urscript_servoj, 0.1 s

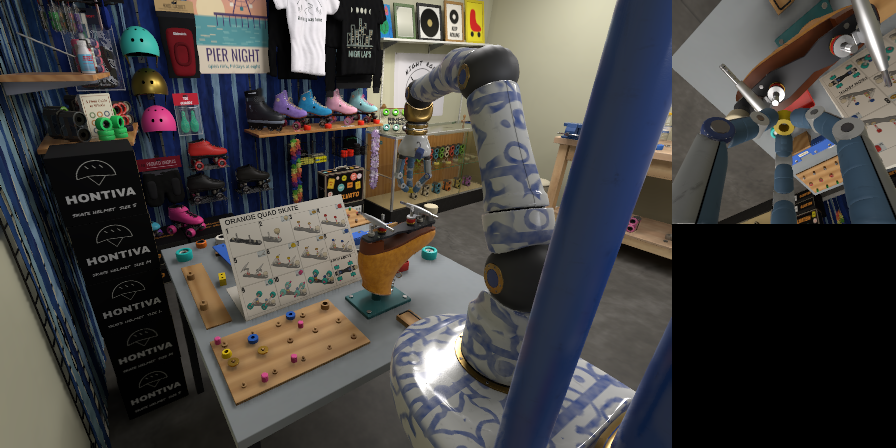R joints 21 27 -4 78 2 76 -49, 525 -201 1114, 0 1 -100, 91 41 0, 16, tips 0 -15 147, 13 8 146, -16 9 147. Torso joints 570. Base. Camera -185 500 1424, 77 -49 -40, -53 -85 0
servoj([0.3701, 0.4737, -0.0631, 1.3575, 0.0406, 1.3192, -0.8554])
rq_move(226)
set_thumb([0.000, -0.015, 0.147])
set_index([0.013, 0.008, 0.146])
set_middle([-0.016, 0.009, 0.147])
set_torso([0.570])
set_base([0.000, 0.000, 0.0000])

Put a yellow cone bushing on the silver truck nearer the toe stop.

servoj([0.3990, 0.5077, -0.0470, 1.3589, 0.0291, 1.2766, -0.9769])
rq_move(253)
set_thumb([0.000, -0.005, 0.143])
set_index([0.004, 0.002, 0.141])
set_middle([-0.004, 0.000, 0.140])
set_base([0.000, 0.000, -0.0003])
